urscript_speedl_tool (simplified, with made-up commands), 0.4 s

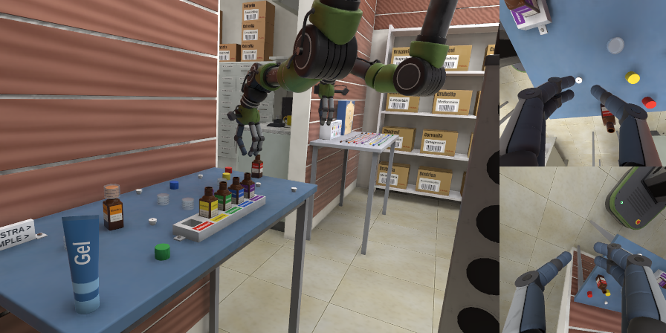R 290 92 1283, 0 100 -7, 4 -7 -100, 33, tips 0 -25 146, 12 24 146, -12 24 146. L 3 182 1060, 7 99 -8, -68 10 73, 23, tips 0 21 145, 12 -20 146, -12 -20 146. Base. Camera 1091, 1 22 98, 100 -4 0

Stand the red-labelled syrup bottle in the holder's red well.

right: speedl(in_tool([0.001, -0.001, 0.001, 0.00, 0.00, 0.00]), a=5)
right: rq_move(188)
right: set_thumb([0.000, 0.000, 0.000])
right: set_index([0.000, 0.000, 0.000])
right: set_middle([0.000, 0.000, 0.000])
left: speedl(in_tool([-0.163, 0.111, -0.012, -0.02, 0.02, 0.24]), a=5)
left: rq_move(208)
left: set_thumb([0.000, 0.000, 0.000])
left: set_index([0.000, 0.000, 0.000])
left: set_middle([0.000, 0.000, 0.000])
set_base([0.000, 0.000, 0.000])
